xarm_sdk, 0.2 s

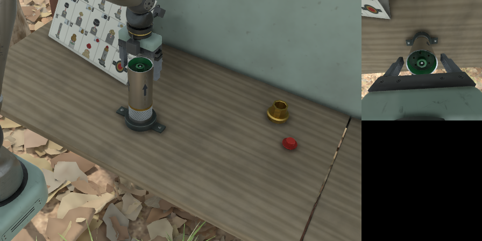R 490 -136 207, 0 0 -100, 2 -100 0, 98. Base. Camera -305 -671 967, 63 31 -71, 50 -87 6
arm.set_servo_cartesian([490.0, -136.4, 206.5, -180.0, 0.0, 0.9])
arm.set_gripper_position(755)
base.move(0.0, 0.0, 0.0)

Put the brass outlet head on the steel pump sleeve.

arm.set_servo_cartesian([490.0, -136.4, 219.5, -180.0, 0.0, 0.9])
